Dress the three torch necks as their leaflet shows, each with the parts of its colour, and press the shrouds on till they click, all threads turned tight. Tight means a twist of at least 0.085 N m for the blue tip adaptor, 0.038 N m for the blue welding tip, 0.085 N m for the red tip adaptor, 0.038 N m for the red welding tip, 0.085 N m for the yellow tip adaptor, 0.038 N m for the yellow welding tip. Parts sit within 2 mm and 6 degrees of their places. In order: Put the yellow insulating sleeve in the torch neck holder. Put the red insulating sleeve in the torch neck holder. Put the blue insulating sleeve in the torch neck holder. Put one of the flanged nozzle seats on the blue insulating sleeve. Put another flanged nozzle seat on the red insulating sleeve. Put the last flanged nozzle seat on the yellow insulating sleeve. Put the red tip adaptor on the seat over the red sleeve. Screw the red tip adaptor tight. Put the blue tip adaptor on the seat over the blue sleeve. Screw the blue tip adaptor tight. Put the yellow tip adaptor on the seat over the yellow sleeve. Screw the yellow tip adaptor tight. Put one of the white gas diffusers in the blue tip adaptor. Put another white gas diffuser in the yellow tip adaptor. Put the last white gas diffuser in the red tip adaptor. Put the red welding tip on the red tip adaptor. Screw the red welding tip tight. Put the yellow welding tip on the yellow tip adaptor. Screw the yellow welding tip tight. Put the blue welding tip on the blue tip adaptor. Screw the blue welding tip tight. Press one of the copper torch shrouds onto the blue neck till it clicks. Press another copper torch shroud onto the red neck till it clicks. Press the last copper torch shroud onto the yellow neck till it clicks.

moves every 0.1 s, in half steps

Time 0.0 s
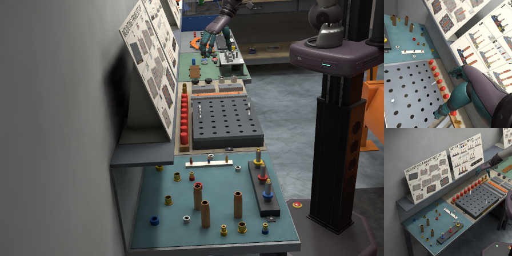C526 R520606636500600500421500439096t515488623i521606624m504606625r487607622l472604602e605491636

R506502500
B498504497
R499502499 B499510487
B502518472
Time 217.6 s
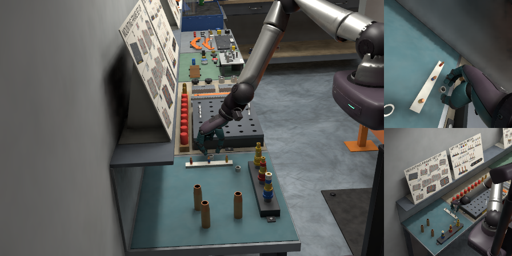C526 R507674562500600499400500499028t515526624i524568625m506568625r490541566l479540559e578553598

hold
R503500497
R501504499
R501512499
R501520499
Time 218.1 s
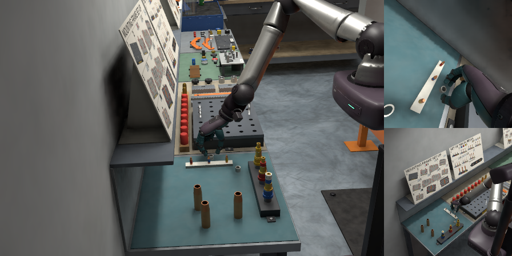C526 R507675562500600499400500499028t515526624i524568625m506568625r490541566l479540559e578554598

R501522499
R501518499
hold
R501504499
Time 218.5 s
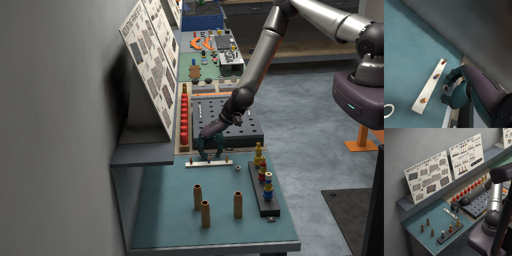C526 R507679562500600499400500499028t515526624i524568625m506568625r490541566l479540559e578557598

hold
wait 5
R500498497
hold
hold
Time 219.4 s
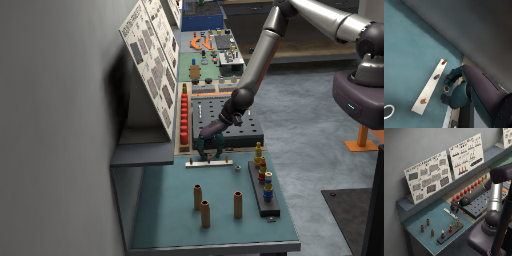C526 R507679562500600499400500499028t515526624i524568625m506568625r490541566l479540559e577557598

hold
Rt500502500i500498500m500497500
Rt500504500i500496500m500495500
hold
Rt500503500i500496500m500495500
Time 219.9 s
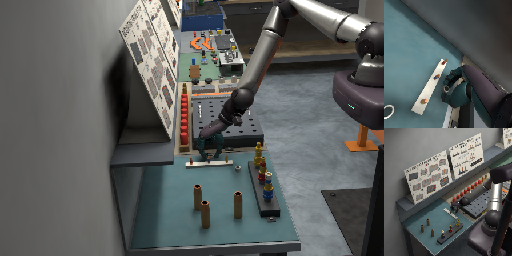C526 R507679562500600499400500499020t515529624i524564625m506563625r490541566l479540559e577557598

Rt500503500i500496500m500495500
Rt500503500i500496500m500495500
Rt500503500i500496500m500495500
Rt500499500i500496500m500499500
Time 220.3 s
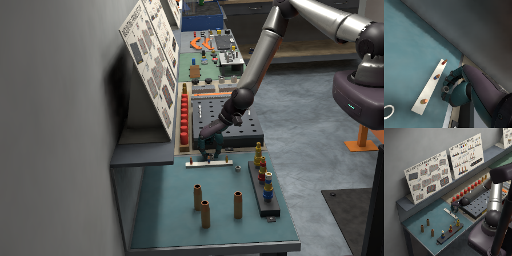C526 R507679562500600499400500499014t515531624i524560625m506559626r490541566l479540559e577557598

Ri500496500m500501500
Rt500503500i499500500m500498499
Rt501510498i499499499m500495498r500500499l500500499
Rt501511498i499498499r500500497l500500497
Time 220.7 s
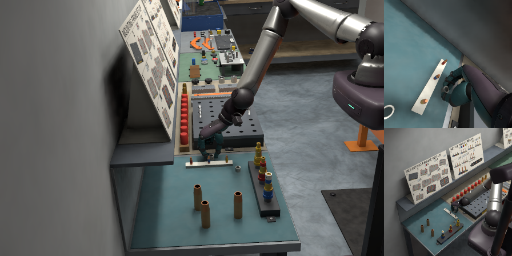C526 R507679562500600499400500499013t515532624i523560625m506558625r490541565l479540559e577557598

R504498499t501508498
R516482490t501508498i500496499r500500497
R529460481t501509497i499495498m500495498r500500497l501501498
R546434467t500509497l501501498e527442499
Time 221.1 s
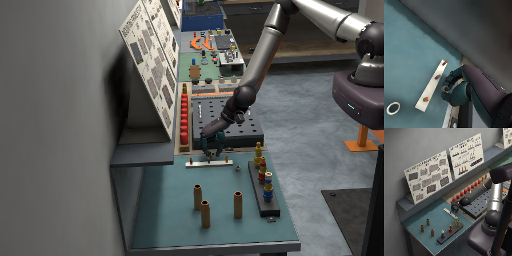C526 R509675560500600499400500499012t515532624i524559625m507558625r490541561l479540556e578555598

R560414456m500494498r500500497l501501498e534424495
R573404449t500510497r500500497l500500498e540412490
R579402444t501512496m499494497l500500498e540406481
R585408441t501513496i499494498m499493497r500501497l500500498e542412477
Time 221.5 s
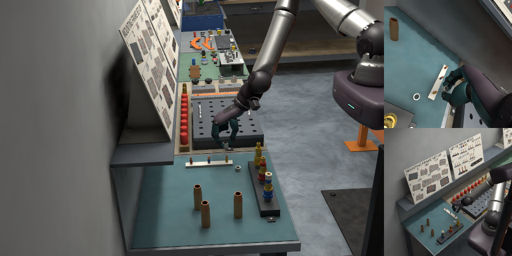C526 R521660552499600500400499499011t515532624i523559625m506558625r490540558l479541553e585541597

R589416437l500501498e540420475
R595428434e536432477
R599438430r499501499e530444479
R594454433e519462485
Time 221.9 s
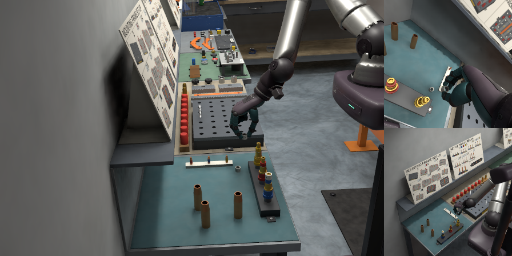C526 R536648540499600500400499499011t515532624i523559625m506557625r490542556l479541551e591529594

R582468441e509480489
R558494459e493508501
R533518477e481532512
R513524490e480536514
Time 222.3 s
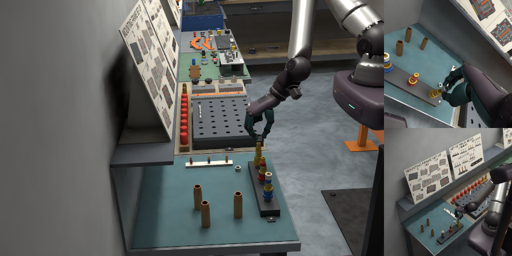C526 R545647534500600499400500499011t515532624i523559625m506557625r490542556l478542551e591529593

Re488524508
hold
hold
hold
R501500501501500501500
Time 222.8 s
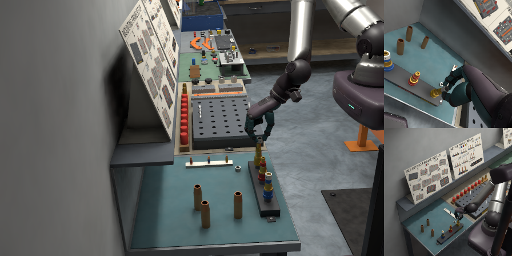C526 R545648534500600499400500499011t515532624i523559625m506557625r490542556l478542551e590532594

R499500501503500503500
R499502501504500504500
R499502501
R500504500t499513496r500501499
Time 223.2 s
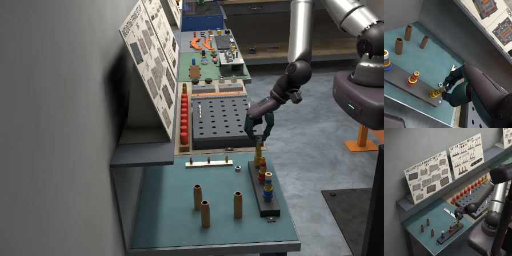C526 R545649534498600501400498499011t515532624i523559625m506557625r490542556l478542551e589533595

R500506500
R501510499
R503512500
R503514500
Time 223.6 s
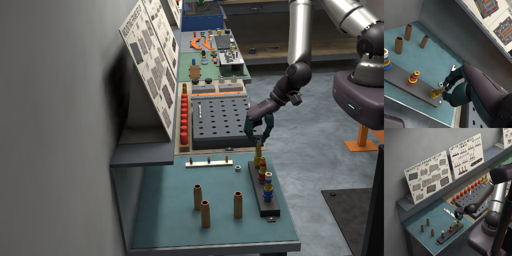C526 R545650534498600501400498499011t514533624i523559625m506558625r490543556l478542551e588535595

R503514500
R501514499
R501514499
R503514500t502512496
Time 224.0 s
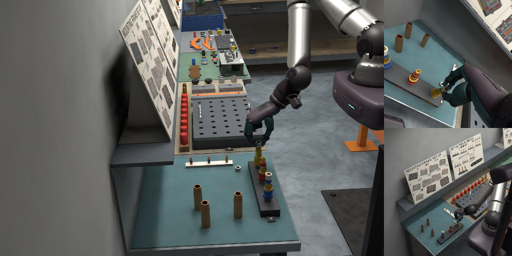C526 R545653534498600501400498499011t514533624i523559625m506558625r490543556l478542551e586538596

hold
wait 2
Rt501509498i500496499m500495498
R501500501t500502500i500499500m500498500
R501498501500498500500t500499500i500501500m500501500
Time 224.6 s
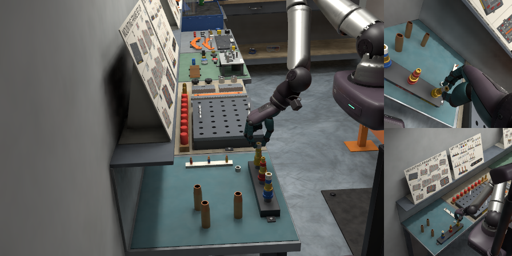C526 R545653534498600501400498499012t515532624i524559625m506558625r490543556l478542551e586539597

R500496500500494500500t500497500i499504500m500504500
R500484500500476500500t500495500i500506500m500507500r500500501e528468498
R496472501499454499500t500493500i500507500m500511499r500497503l500499504e550440491
R487468504499428499500t500496500m500507500r500498506l500499503e563428487
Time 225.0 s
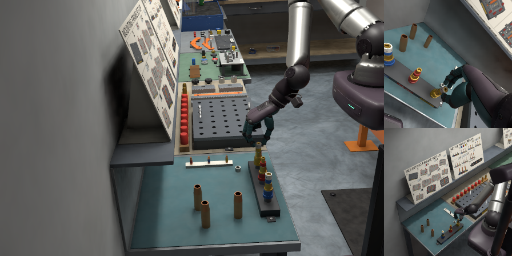C526 R544652534498600501401498488023t514527624i524565625m506565625r490542557l478541552e589535596

R476474509500410497500r500499504l501498506e554438487
R469486513500400497500r500500503l500499504
R466498516500396497500r500500502l500500503
R467516518499402499500r500500502l500500502
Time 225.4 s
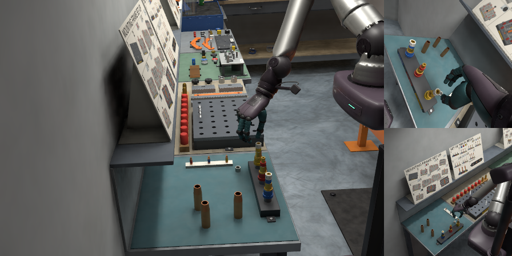C526 R539649536499600501421500439028t514525624i524568625m506568625r490540562l478540557e596527594

R467536518499414499500r500500502
R466568516499444499500r500500502
R463594516r500500502l501500501
R467604512r500500502
